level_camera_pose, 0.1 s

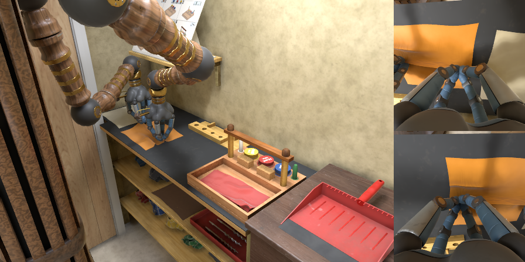R -202 706 1341, -4 100 6, 13 -6 99, 3, tips 0 -10 180, 11 -3 180, 1 12 184, -10 4 181. L -312 684 1490, 6 100 -7, -99 7 12, 2, tips 0 11 177, 9 1 181, 2 -10 178, -10 -3 178. Base. Camera 1531, -2 46 89, 100 5 0
R449677585496600506513494599003t500500500i500500500m500500500r500500500 L422671623506600493401507512002t500500500i500500500m500500500r500500500 B500500500

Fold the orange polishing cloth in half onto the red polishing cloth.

R450675585496600506513494599000t500521487i470503480m498463476r530496478 L422671623506600493401506512000t500482489i467498475m498527481r529503479
